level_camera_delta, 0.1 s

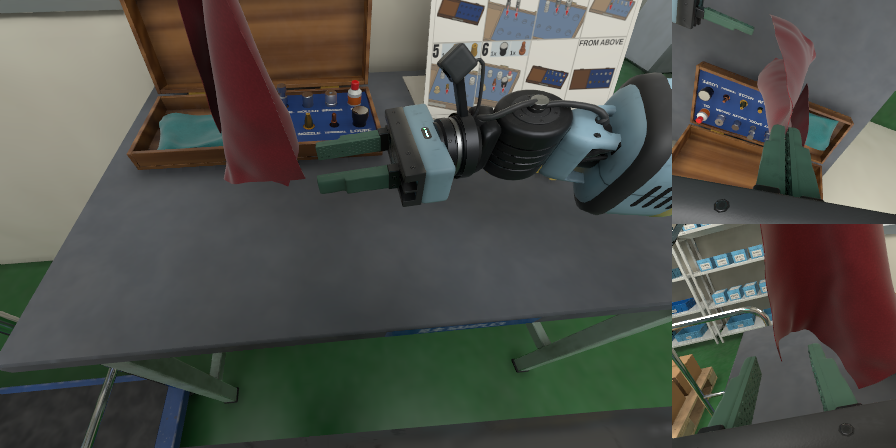R -9 215 243, -99 14 -7, -7 -1 100, 44. L -101 15 293, -5 98 20, -97 0 -24, 2. Base. Head -4 53. Camera 355, 0 80 60, 100 0 0

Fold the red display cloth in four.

R482502496500500500500 L500500500500500500501 B500500500
